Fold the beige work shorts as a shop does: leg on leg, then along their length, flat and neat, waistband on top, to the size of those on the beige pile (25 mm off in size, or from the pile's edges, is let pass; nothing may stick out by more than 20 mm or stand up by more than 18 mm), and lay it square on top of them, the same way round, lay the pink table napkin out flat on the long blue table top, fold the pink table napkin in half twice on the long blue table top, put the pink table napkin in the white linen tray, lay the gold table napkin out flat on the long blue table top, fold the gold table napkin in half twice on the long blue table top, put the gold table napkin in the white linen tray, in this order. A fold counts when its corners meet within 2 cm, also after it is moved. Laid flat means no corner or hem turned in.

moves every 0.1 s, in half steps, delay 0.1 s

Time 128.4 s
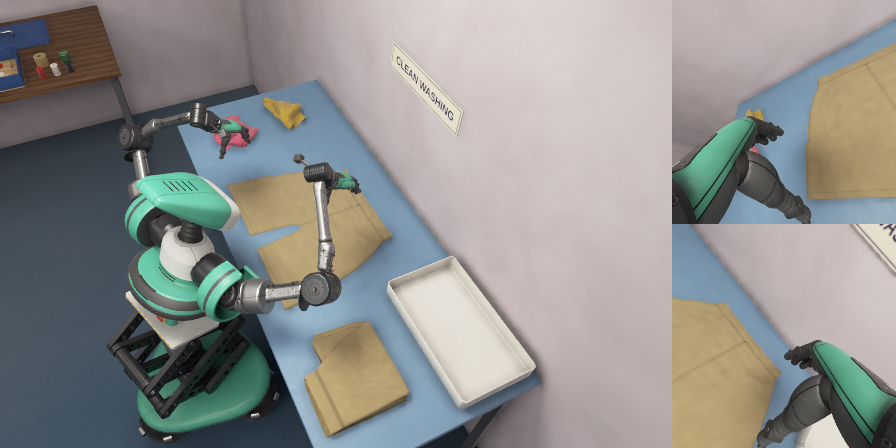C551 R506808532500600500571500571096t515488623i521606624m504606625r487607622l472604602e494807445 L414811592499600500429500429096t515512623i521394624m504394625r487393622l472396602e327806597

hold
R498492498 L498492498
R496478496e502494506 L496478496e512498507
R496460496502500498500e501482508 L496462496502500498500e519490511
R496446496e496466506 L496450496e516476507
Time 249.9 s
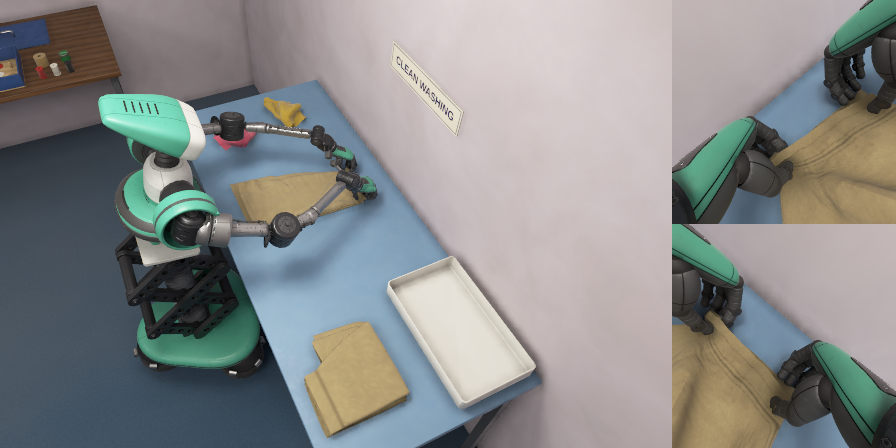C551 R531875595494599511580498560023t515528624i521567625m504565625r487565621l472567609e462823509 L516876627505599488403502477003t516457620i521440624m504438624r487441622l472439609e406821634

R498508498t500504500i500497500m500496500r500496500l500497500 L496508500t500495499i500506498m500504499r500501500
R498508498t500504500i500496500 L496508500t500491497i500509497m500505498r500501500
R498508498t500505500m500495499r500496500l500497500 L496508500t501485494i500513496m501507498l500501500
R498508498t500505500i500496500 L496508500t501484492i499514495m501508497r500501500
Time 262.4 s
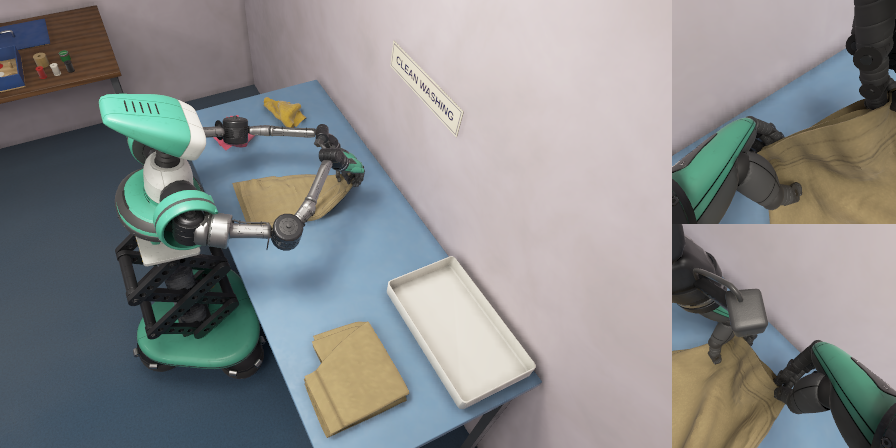C551 R519849591500600500582500557000t514542624i521554626m505554626r487547622l473549610e466813499 L518873617499595468403491477051t515486624i521420626m504420626r487420622l473417609e410820627

L496500498t500494500i500507500m500507500r500507500l500506500e493498512
L496498498t500491500i500506500l500504500
L496498496t500497500i500506500m500505500r500505500l500504500
L496498496t500497500i500506500m500505500r500505500l500505500
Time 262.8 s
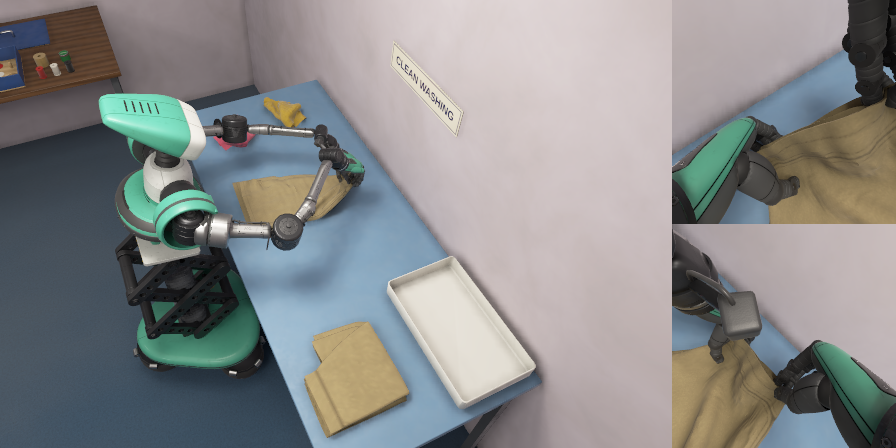C551 R519849591500600500582500557000t514542624i521554626m505554626r487547622l473549610e466813499 L517873617500595468403492477033t515476624i521428626m504428626r487429622l473426609e408820629

L496498498502500500500t500496500i500506500m500505500r500505500l500505500
Li500506500m500506500r500505500l500505500
L496500498t500496500i500506500m500506500r500505500l500505500
L496498498502500498500t500495500m500505500r500504500l500504500
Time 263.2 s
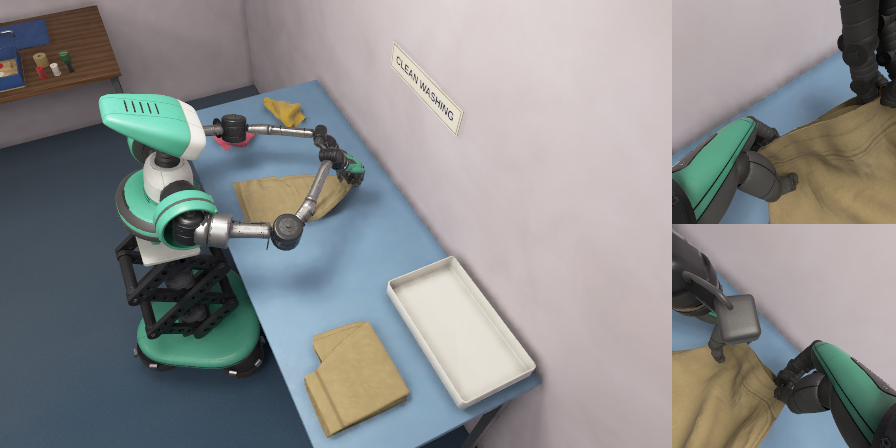C551 R519849590500600500582500557000t514542624i521554626m505554626r487547622l473549610e466813499 L516873617500595468403492477022t515472625i521436626m504435626r487435622l473433609e408821630

L498498498t500493498i500505498m500502499r500506500l500506500
L498498498t502480493i500511496m500505497r500507500l500507500
L498498496502500500500t503471488i499516494m500508497r500506500l500506500
L496498498t503472487i499515494m500509497
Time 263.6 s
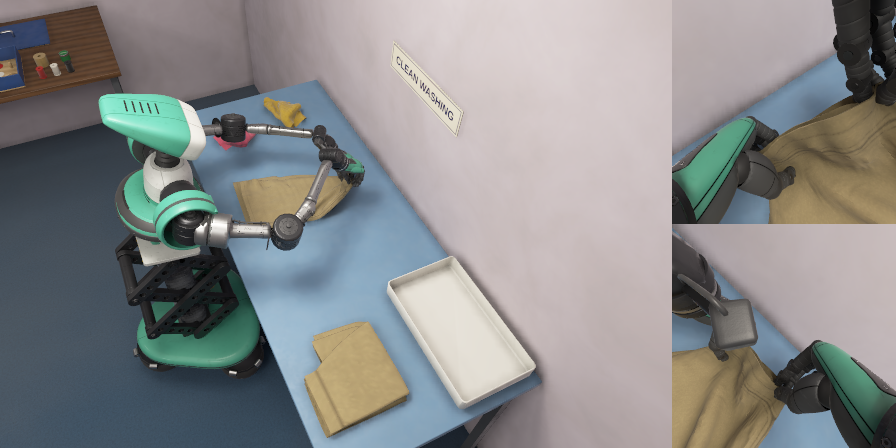C551 R519849590500600500582500557000t514542624i521554626m505554626r487547622l473549610e466813499 L516873616501595469403493477009t515464623i521442624m504439624r487441622l472439609e407821631

L496498498i499514494
L498498498502498498500t503477489i500516494r500502500l500502500
L498498498i500517494m501506498r500502500l500502500
L498498498t503476488i499518493r500502500l500502500
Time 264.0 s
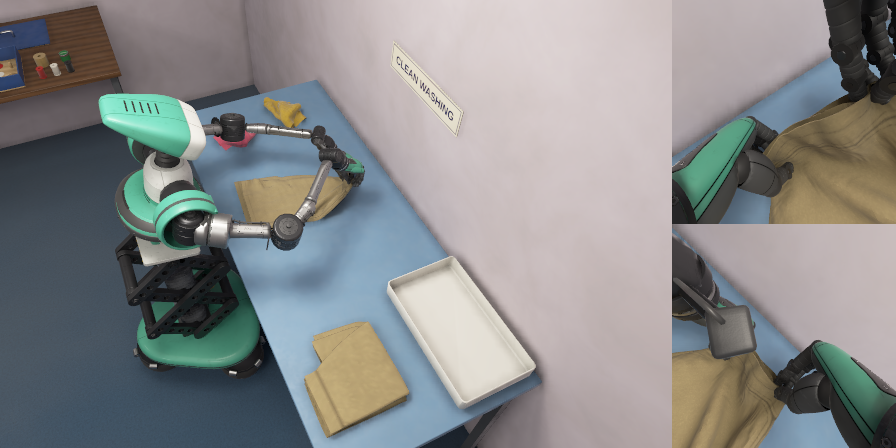C551 R519849590500600500582500557000t514542624i521554626m505554626r487547622l473549610e466813499 L515873616502596471403495476000t516458621i521442625m504443623r487445622l473443609e406821633

L498498498502500500500t503476488i498519493m500508498r500503500l500502500
L498498498t503475487i498519492m500508497l500502500
Ll500502500
Lt503474487i497520492m501508497r500502500l500502500
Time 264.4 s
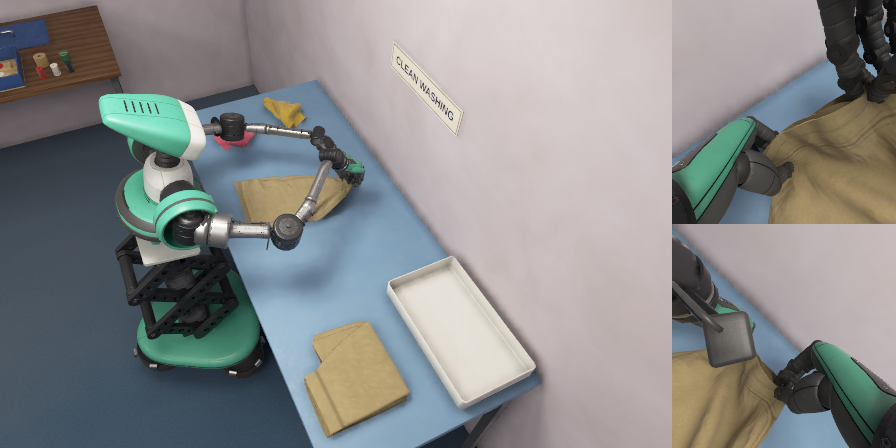C551 R519849590500600500582500557000t514542624i521554626m505554626r487547622l473549610e466813499 L515872616502596472403495476000t516458621i522443625m504444624r487448622l473445609e405821633

hold
Li500521491
Lt505474487i504522491m500509496r500501499l500501500
hold
